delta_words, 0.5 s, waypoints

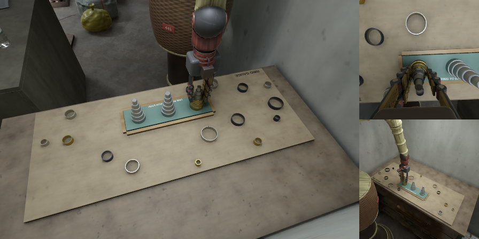R 79 551 480, 0 100 0, -96 0 -29, 38. Camera 635, 2 83 56, 100 -3 0

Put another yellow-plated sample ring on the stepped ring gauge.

R down 2 away 1 open 11
